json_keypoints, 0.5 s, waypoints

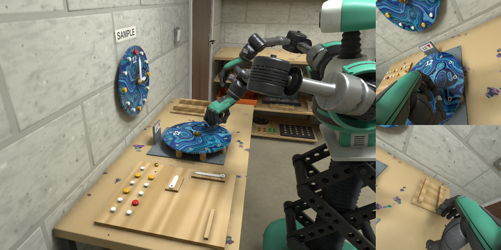R 469 -213 156, -1 0 -100, 96 -27 -1, 60, tips 15 9 124, 21 84 126, 4 85 125, -12 85 121, -28 87 109. L 492 41 57, 2 -2 -100, -88 -48 -1, 2, tips 18 -34 106, 18 -58 108, 7 -44 66, -10 -41 58, -21 -40 53. Base. Camera 349 1050 528, 23 -88 -42, -97 -25 0
{"right": {"points": [470.8, -212.9, 275.5, 430.8, -202.5, 155.9, 508.1, -224.1, 155.1], "thumb": [14.9, 9.1, 124.2], "index": [20.6, 84.2, 125.8], "middle": [3.8, 84.6, 125.5], "ring": [-12.4, 85.1, 121.3], "little": [-27.7, 87.0, 109.3]}, "left": {"points": [489.7, 44.0, 176.7, 482.3, 36.0, 56.7, 501.7, 46.5, 56.8], "thumb": [18.1, -33.8, 106.0], "index": [18.3, -57.9, 107.8], "middle": [6.6, -43.6, 65.9], "ring": [-9.8, -40.9, 58.2], "little": [-21.3, -39.9, 52.8]}, "base": [0.0, 0.0, 0.000]}

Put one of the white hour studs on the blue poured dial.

{"right": {"points": [471.1, -213.9, 275.1, 431.2, -203.3, 155.6, 508.2, -224.8, 154.7], "thumb": [14.9, 9.0, 124.3], "index": [20.5, 84.0, 125.8], "middle": [3.9, 84.7, 125.5], "ring": [-12.8, 85.2, 121.7], "little": [-27.0, 87.3, 109.4]}, "left": {"points": [521.2, -17.5, 162.4, 486.8, 21.7, 53.9, 503.9, 32.0, 54.0], "thumb": [18.1, -37.8, 104.0], "index": [19.5, -53.9, 105.7], "middle": [6.6, -44.7, 63.1], "ring": [-9.8, -42.3, 56.3], "little": [-21.2, -40.7, 51.4]}, "base": [0.1, -0.1, 0.000]}
